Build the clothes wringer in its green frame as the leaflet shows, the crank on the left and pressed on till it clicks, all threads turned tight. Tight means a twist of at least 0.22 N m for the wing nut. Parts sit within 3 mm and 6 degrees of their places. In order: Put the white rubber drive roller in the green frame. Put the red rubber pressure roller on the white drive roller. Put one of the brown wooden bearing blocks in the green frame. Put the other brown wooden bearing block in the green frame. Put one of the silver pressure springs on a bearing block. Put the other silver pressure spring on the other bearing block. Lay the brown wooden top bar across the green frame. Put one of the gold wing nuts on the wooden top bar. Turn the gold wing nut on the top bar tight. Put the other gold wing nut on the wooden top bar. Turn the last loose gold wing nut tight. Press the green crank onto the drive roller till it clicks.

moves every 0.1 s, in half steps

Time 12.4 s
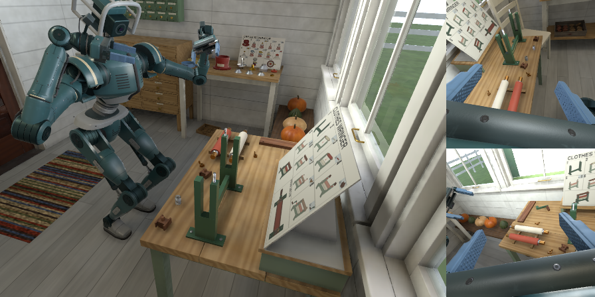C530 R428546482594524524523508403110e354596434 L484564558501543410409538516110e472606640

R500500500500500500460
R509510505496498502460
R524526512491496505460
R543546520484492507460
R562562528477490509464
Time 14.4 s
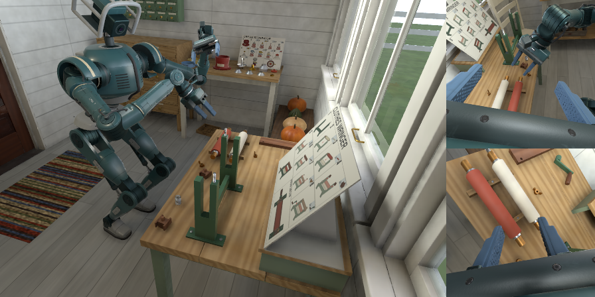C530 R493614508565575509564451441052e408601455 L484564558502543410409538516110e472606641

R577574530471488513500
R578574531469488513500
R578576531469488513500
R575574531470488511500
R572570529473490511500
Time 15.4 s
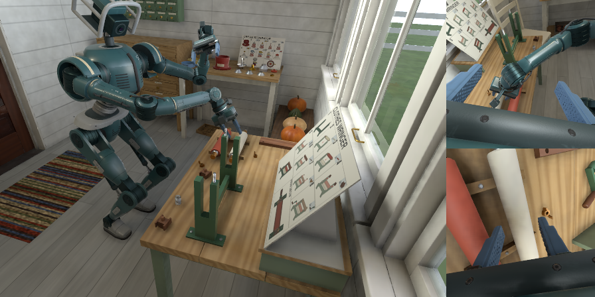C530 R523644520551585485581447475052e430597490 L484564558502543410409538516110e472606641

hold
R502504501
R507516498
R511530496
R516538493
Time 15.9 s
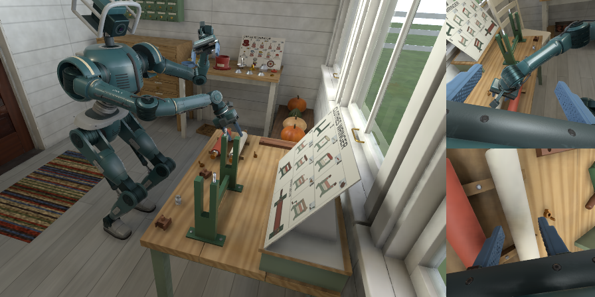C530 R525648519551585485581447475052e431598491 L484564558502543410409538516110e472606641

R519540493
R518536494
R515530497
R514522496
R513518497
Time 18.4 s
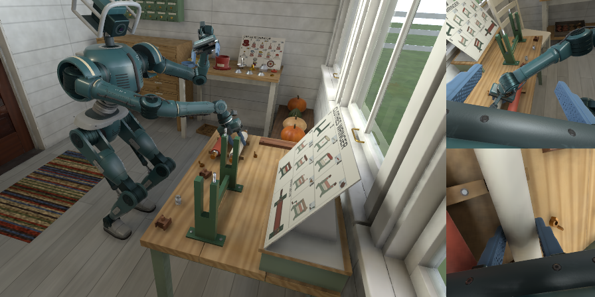C530 R529657517550585485581447475043e432600500 L484564558501543410409538516110e472606641

R498450499
R498420493
R494404485
R492394472
R491392461e497460456
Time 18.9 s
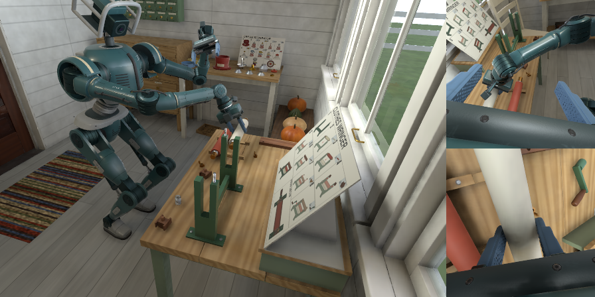C530 R528635513550585485581447475043e432592492 L485564558501543410409538516110e472606641

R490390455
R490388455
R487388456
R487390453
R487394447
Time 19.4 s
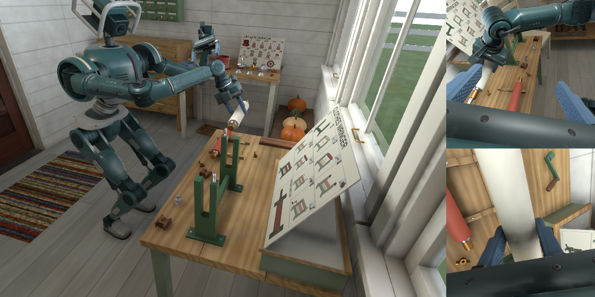C530 R525607501550585486581448474043e430580482 L485564558501543410409538516110e472606641

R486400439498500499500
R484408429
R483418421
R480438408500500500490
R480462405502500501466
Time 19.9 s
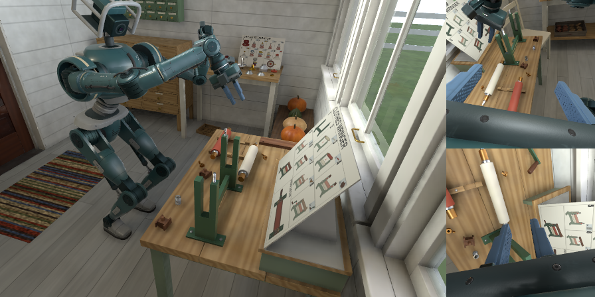C530 R521587483551585485581447475029e426569473 L484564558501543410409538516110e472606641

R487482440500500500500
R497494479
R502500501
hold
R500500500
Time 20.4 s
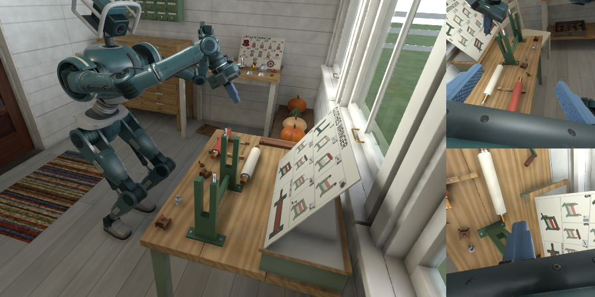C530 R519585475551585485581447475000e424568470 L484564558501543410409538516110e472606641

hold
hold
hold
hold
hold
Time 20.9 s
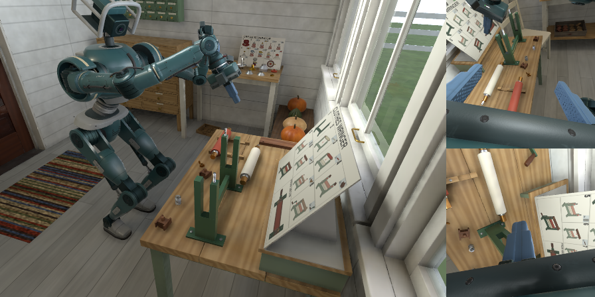C530 R519585475551585485581447475000e424567470 L484564558501543410409538516110e472606641

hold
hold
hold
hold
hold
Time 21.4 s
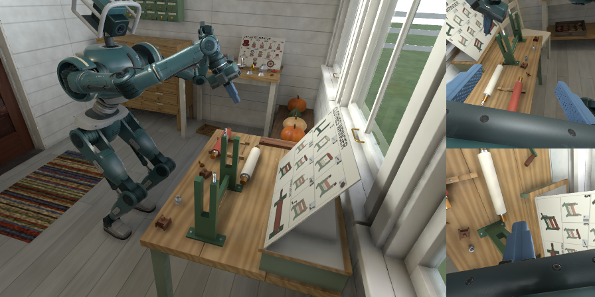C530 R519585475551585485581447475000e424567470 L484564558502543410409538516110e472606641

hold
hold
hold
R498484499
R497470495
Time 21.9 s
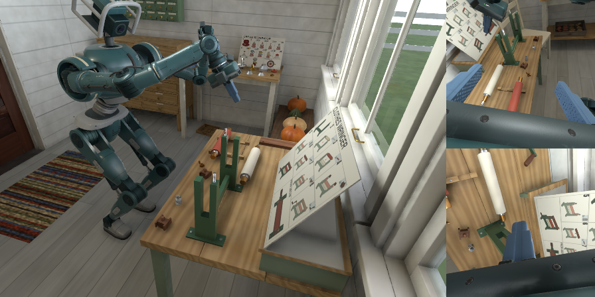C530 R519583475551585485581447475000e424567470 L484564558501543410409538516110e472606641

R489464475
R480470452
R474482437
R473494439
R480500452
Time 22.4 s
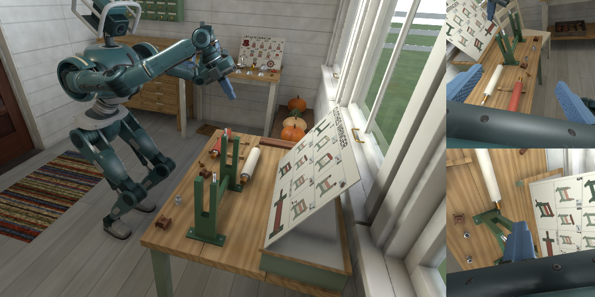C530 R513578462551585485581447475000e419564464 L484564558501543410409538516110e472606641

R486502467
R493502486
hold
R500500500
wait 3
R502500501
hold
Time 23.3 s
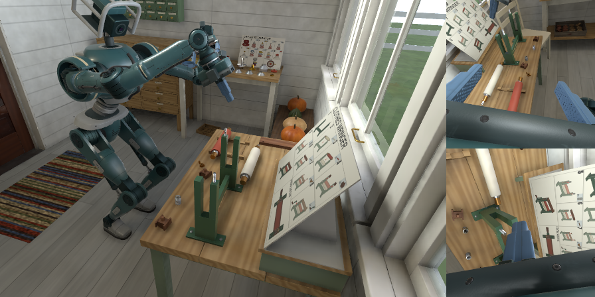C530 R512578459551585485581447475000e417565462 L484564558501543410409538516110e472606641

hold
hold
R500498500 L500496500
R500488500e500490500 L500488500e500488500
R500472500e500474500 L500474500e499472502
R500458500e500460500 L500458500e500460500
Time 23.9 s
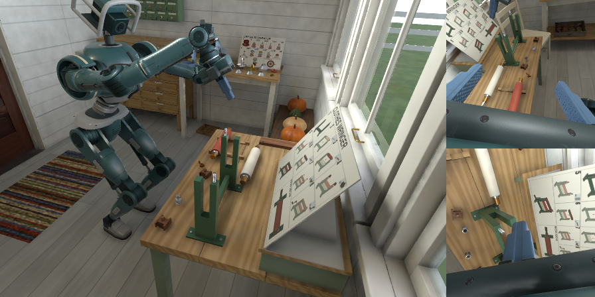C530 R512575459551585485581447475000e417562462 L485561558501543410409538516110e472603640

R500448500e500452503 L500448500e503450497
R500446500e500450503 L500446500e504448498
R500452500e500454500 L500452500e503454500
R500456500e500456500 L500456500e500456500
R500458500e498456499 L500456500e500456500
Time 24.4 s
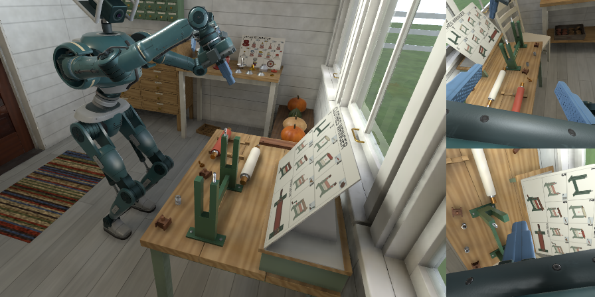C530 R512562459551585485581447475000e418549463 L485547558501543410409538516110e473590640

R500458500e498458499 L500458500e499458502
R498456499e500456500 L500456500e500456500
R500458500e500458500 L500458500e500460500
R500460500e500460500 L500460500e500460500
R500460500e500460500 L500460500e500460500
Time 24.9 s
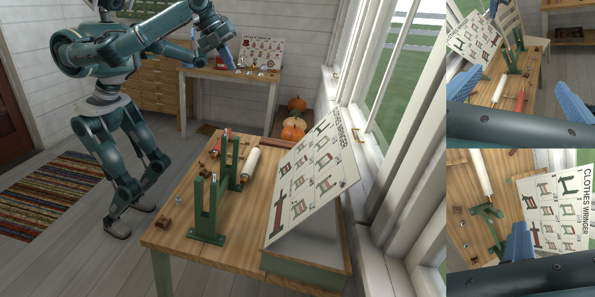C530 R512551459551585485581447475000e418538462 L484536558502543410409538516110e473579640

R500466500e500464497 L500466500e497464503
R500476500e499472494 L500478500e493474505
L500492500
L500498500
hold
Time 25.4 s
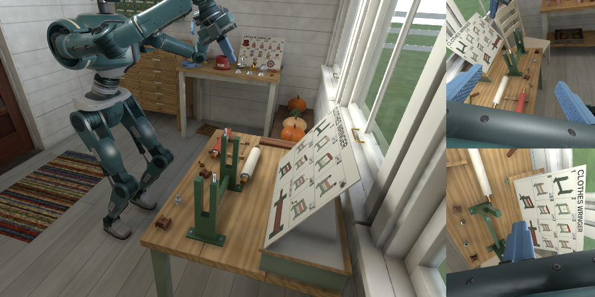C530 R512546459551585485581447475000e417533462 L484531558502543410409538516110e472574641

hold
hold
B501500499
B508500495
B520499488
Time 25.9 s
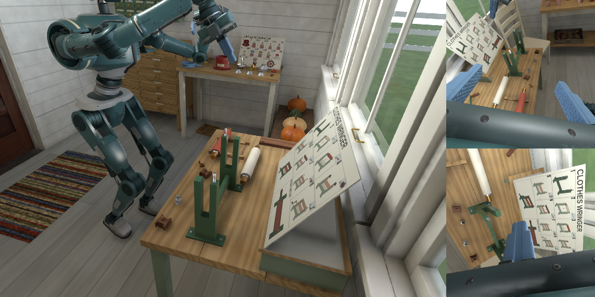C530 R512545459551585485581447475000e418533461 L485531558501543410409538517110e474574640

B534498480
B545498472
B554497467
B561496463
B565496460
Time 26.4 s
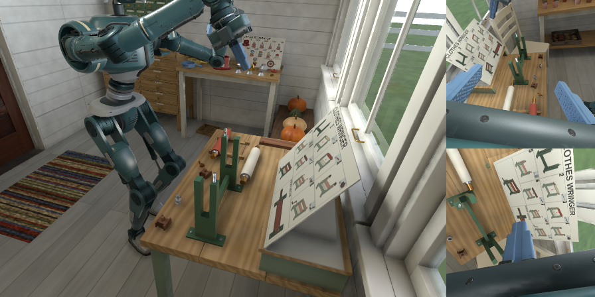C530 R522545432549585480578447466000e428533445 L505531534492543410411538526110e502574617

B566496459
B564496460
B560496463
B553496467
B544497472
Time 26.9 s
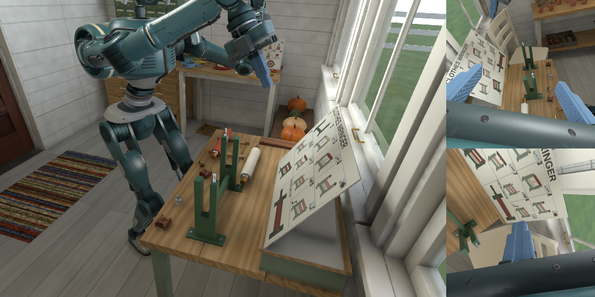C530 R530546395546585473572447455000e439533422 L528531498479543412416538539110e536574581

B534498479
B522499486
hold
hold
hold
